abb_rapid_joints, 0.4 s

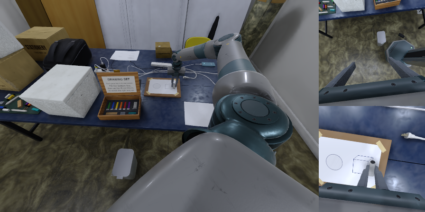R joints 82 67 -114 67 -79 59 -135, 553 -670 782, 1 0 -100, -74 -67 -1, 20. L joints 105 95 -80 136 108 -90 -1, 372 414 1114, 21 -22 -95, -71 -70 0, 128. Torso joints 731. Base. Head -45 52. Camera 105 -53 1450, 44 -44 -78, -70 -71 0
T_ROB_R: MoveAbsJ [81.8,67.5,-114.1,66.6,-79.1,59.2,-135.1], vmax, fine, tool0;
T_ROB_R: g_MoveTo 20.0;
T_ROB_L: MoveAbsJ [104.7,94.7,-80.4,136.3,107.7,-89.8,-1.3], vmax, fine, tool0;
T_ROB_L: g_MoveTo 128.0;
Set_torso [731.4];
Set_base [0.0,0.0,0.0];
Set_head [-44.6,51.6];

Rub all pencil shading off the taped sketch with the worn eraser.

T_ROB_R: MoveAbsJ [81.8,54.1,-114.8,57.5,-76.4,61.2,-131.0], vmax, fine, tool0;
T_ROB_R: g_MoveTo 13.6;
T_ROB_L: MoveAbsJ [104.6,94.5,-80.4,136.1,107.6,-89.8,-1.2], vmax, fine, tool0;
Set_base [-0.2,-0.1,-0.1];
Set_head [-44.5,51.5];
